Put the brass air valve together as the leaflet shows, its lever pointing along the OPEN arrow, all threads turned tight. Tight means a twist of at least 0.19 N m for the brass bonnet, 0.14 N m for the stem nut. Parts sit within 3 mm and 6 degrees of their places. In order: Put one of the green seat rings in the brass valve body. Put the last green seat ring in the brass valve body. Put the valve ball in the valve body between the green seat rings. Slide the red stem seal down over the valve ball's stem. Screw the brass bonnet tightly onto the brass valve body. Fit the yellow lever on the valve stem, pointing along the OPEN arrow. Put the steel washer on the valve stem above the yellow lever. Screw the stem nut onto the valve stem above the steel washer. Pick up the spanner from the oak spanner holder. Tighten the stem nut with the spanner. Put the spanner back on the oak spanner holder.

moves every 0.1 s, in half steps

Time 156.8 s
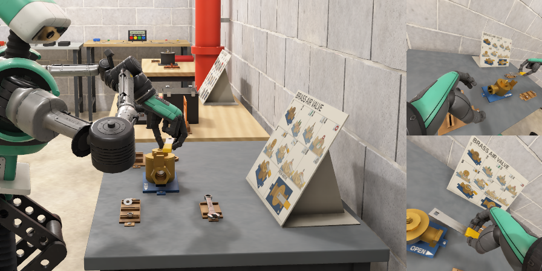C512 R476600683500600507600500501017t515529624i524561625m506561625r490543556l478542550e453580599 L444592780500560420400500500067t515494624i523413625m506412625r490459566l479461559e336568811

R473502553502486499500e524484535
R483500536503492501500e516482522
R490500517501496502500e509486511
R495498509
hold
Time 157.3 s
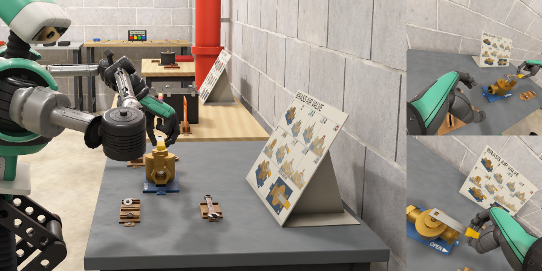C512 R472600692499600507600500509017t515529624i524561625m506561625r490543556l478542550e458577605 L444592780500560420400500500067t515494624i523413625m506412625r490459566l479461559e336568811

hold
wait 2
Rt504530488i497483493
hold
hold
R500504500499498498500
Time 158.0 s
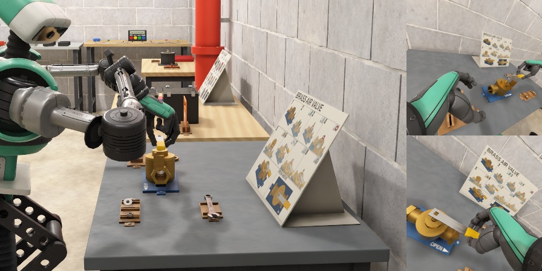C512 R472600692499600508600500508017t515529624i524561625m506561625r490543556l478542550e458577605 L444592780500560420400500500067t515494624i523413625m506412625r490459566l479461559e336568811

R501508502498496496500
R501510502
R501510502497498499500
hold
R501500502
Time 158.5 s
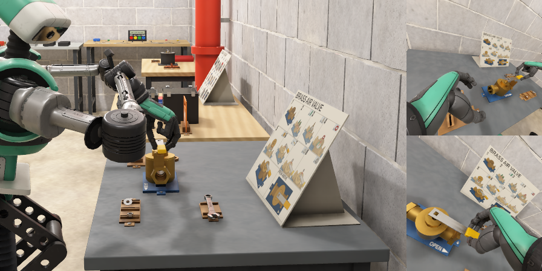C512 R472603693501600506599499511017t515529624i524561625m506561625r490543556l478542550e458578605 L444592780500560420400500500067t515494624i523413625m506412625r490459566l479461559e336568811

hold
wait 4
R499500498
R501502497
R502502499
R500502500
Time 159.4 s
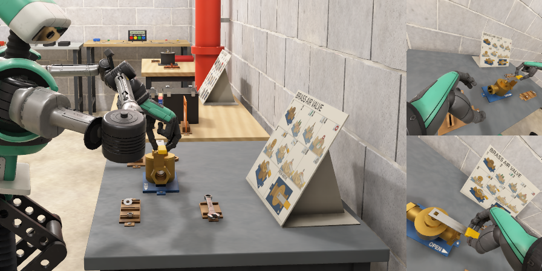C512 R472603692501600506599499511017t515529624i524561625m506561625r490543556l478542550e457578605 L444592780500560420400500500067t515494624i523413625m506412625r490459566l479461559e336568811

R500504500
R500504500
R499504498
R499506498
hold
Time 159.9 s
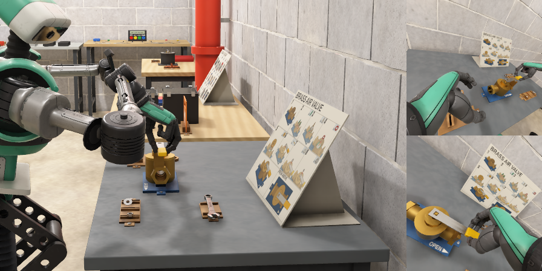C512 R472605692500600506599499511017t515529624i524561625m506561625r490543556l478542550e457578604 L444592780500560420400500500067t515494624i523413625m506412625r490459566l479461559e336568811

hold
hold
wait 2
R498500501497500499500
hold
R499498503496502500500
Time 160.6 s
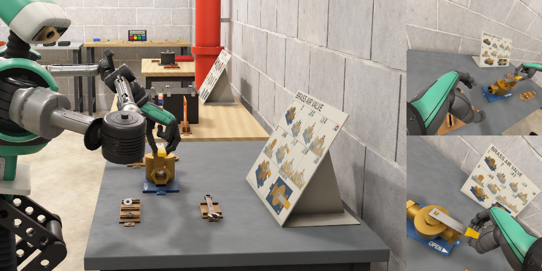C512 R472605692501600504599499511017t515529624i524561625m506561625r490543556l478542550e457579605 L444592780500560420400500500067t515494624i523413625m506412625r490459566l479461559e336568811

hold
R498498501496500502500
R498500501496500502500
Re502490506
R498500501497502499500
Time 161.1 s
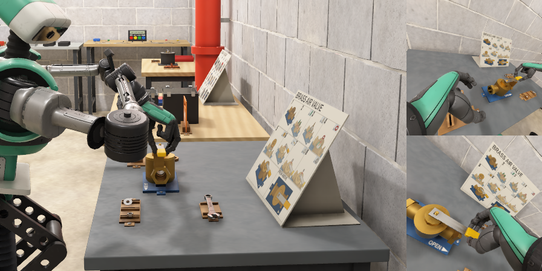C512 R472605693500600501600500510017t515529624i524561625m506561625r490543556l478542550e459578607 L444592780500560420400500500067t515494624i523413625m506412625r490459566l479461559e336568811

R498502501e503484503
R498504501498500501500e503484501
R500504500e501490497
R500504500
R500504500
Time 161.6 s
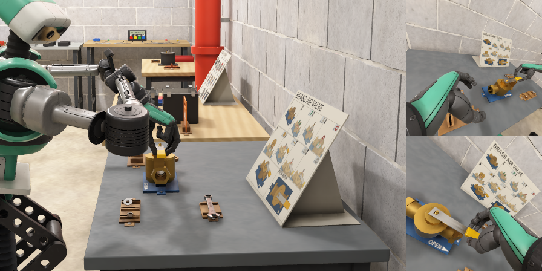C512 R472607693500600499600500509017t515529624i524561625m506561625r490543556l478542550e459575607 L444592780500560420400500500067t515494624i523413625m506412625r490459566l479461559e336568811

hold
hold
hold
hold
Rt505530488i496482493
R500498500498500501500
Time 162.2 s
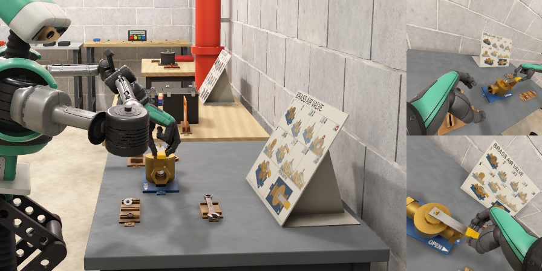C512 R472607693500600499600500509017t515529624i523561625m506561625r490543556l478542550e459575607 L444592780500560420400500500067t515494624i523413625m506412625r490459566l479461559e336568811

R500498500496500502500
hold
R500498500498500501500
R500498500497500499500e503486503
R500498500497500499500e503480503
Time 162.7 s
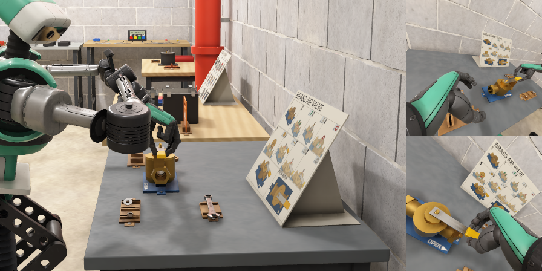C512 R472607692500600497600501509017t515529624i523561625m506561625r490543556l478542550e460574608 L444592780500560420400500500067t515494624i523413625m506412625r490459566l479461559e336568811

R500498500498502501500e503482503
R500500500e501490502
R500500500498500501500
hold
R498500501
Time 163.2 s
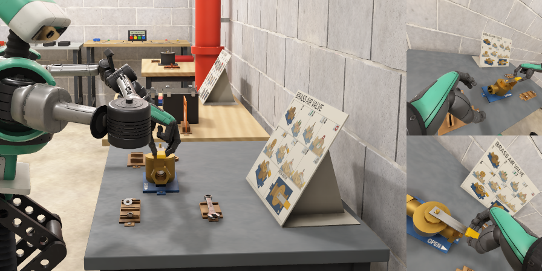C512 R472607692499600495600501509017t515529624i523561625m506561625r490543556l478542550e460571609 L444592780500560420400500500067t515494624i523413625m506412625r490459566l479461559e336568811

hold
R501498502
R500498500
R499498498
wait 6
Rt504530488i498483493
hold
hold
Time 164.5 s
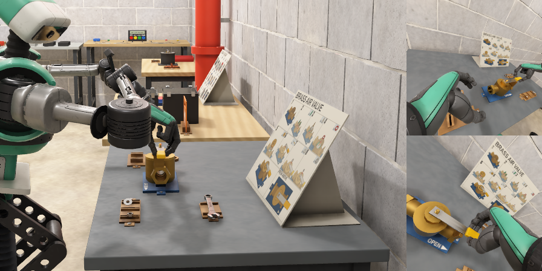C512 R472607692499600495600501509017t515529624i524561625m506561625r490543556l478542550e460572609 L444592780500560420400500500067t515494624i523413625m506412625r490459566l479461559e336568811

R501500502 B499500500
R504500505 L503500503 B497499500
R507498506 L507500506 B495498500
R509498507 L509498507 B493497500
R515498509 L513498510 B492497500
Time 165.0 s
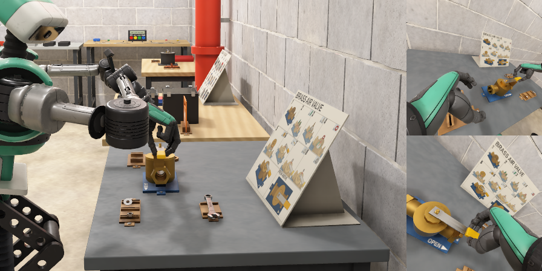C512 R472607692499600495600502509017t515529624i524561625m506561625r490543556l478542550e459572609 L444592780500559420400500500067t515494624i523413625m506412625r490459566l479461559e336567810

R518498512 L516500513 B490497500
R520498515 L522500515 B488496500
R520498517 L522500517 B486495500
R522498515 L522498515 B486495500
R523498514 L522498515 B486495500
